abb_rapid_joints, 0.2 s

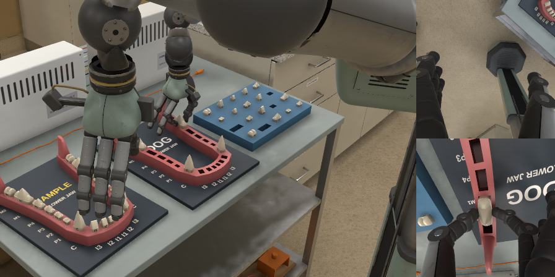R joints 56 53 -86 73 -64 -13 58, 492 -419 62, -3 -3 -100, 66 75 -4, 17, tips 0 -18 145, 23 89 139, 0 16 146, -23 90 139. L joints 133 60 -128 126 -78 17 -119, 425 317 402, 0 0 -100, 0 -100 0, 126, tips 0 76 145, 23 -74 147, 0 -74 147, -23 -74 147. Torso joints 901. Base. Camera 203 929 882, 13 -83 -54, -98 -18 5
T_ROB_R: MoveAbsJ [56.3,52.9,-85.7,73.0,-64.2,-13.1,58.0], vmax, fine, tool0;
T_ROB_R: g_MoveTo 17.1;
T_ROB_R: Set_thumb [0.0,-18.5,144.7];
T_ROB_R: Set_index [23.0,89.0,139.1];
T_ROB_R: Set_middle [0.0,16.3,146.3];
T_ROB_R: Set_ring [-23.0,89.7,139.1];
T_ROB_L: MoveAbsJ [133.3,59.7,-128.5,125.8,-78.3,16.6,-119.2], vmax, fine, tool0;
T_ROB_L: g_MoveTo 126.1;
T_ROB_L: Set_thumb [0.0,75.7,144.9];
T_ROB_L: Set_index [23.0,-74.0,146.6];
T_ROB_L: Set_middle [0.0,-74.0,146.6];
T_ROB_L: Set_ring [-23.0,-74.0,146.6];
Set_torso [901.3];
Set_base [0.0,0.0,0.0];

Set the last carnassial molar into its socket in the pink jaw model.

T_ROB_R: g_MoveTo 19.3;
T_ROB_R: Set_thumb [0.0,-19.5,144.8];
T_ROB_R: Set_index [23.0,89.1,139.7];
T_ROB_R: Set_middle [0.0,17.3,146.3];
T_ROB_R: Set_ring [-23.0,89.6,139.2];
Set_base [0.0,-0.1,0.0];
